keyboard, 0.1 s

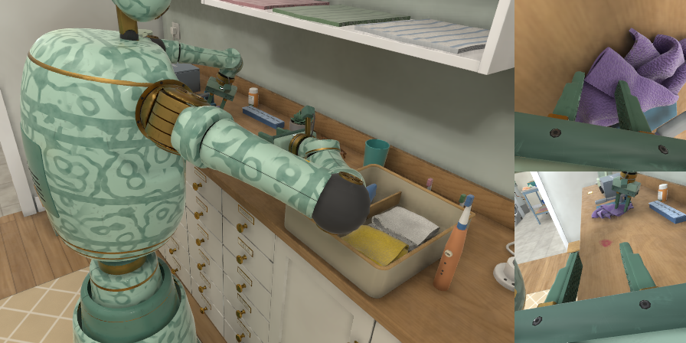R 50 430 960, -52 14 84, 85 -1 53, 46. L -155 565 1467, -35 94 -1, -94 -35 4, 38. Base. Camera 600, 2 49 87, 100 -3 0

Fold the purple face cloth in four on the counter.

L> f1
